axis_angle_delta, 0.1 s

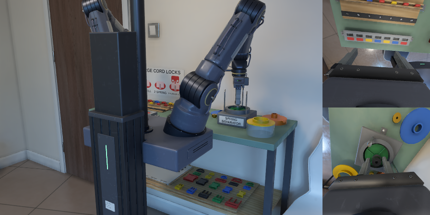R 456 -194 109, 0 0 -100, 91 42 0, 35. L 332 415 197, 0 0 -100, 0 -100 0, 110. Base. Camera -914 -741 442, 78 57 -24, 58 -81 -2

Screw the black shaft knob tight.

right position: 0.0 0.0 0.0; rotation: 0.00 0.00 1.00 27.7; gripper: 2.2
left position: 0.0 0.0 0.0; rotation: 0.55 -0.83 0.03 0.1
base: 0.0 0.0 0.0
